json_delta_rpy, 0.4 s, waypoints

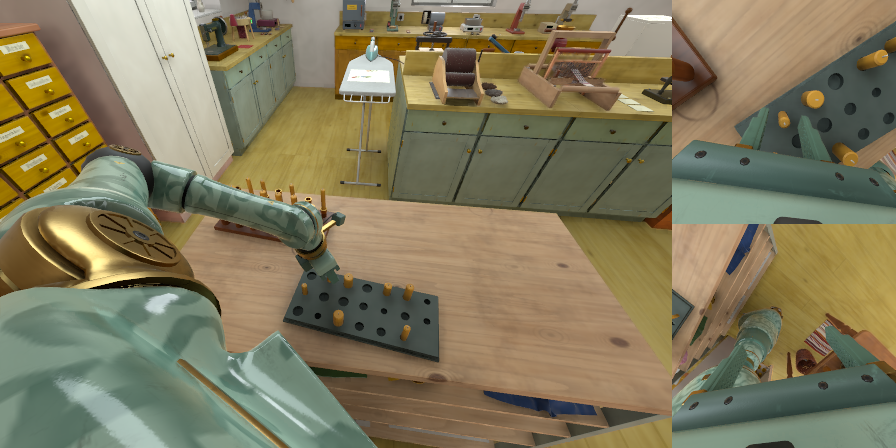R 329 -336 368, 0 1 -100, 0 -100 -1, 110. L 362 355 57, 30 -7 -95, -25 -97 -1, 42. Base. Camera 95 58 612, 50 51 -70, 71 -70 0

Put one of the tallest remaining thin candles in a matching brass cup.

{"right": {"position": {"x": 0.1, "y": 0.1, "z": -0.1}}, "left": {"position": {"x": 0.4, "y": 0.1, "z": -0.4}, "grip": 0.00}, "base": {"forward": 0.0, "left": 0.2, "turn_left": 0.0}}
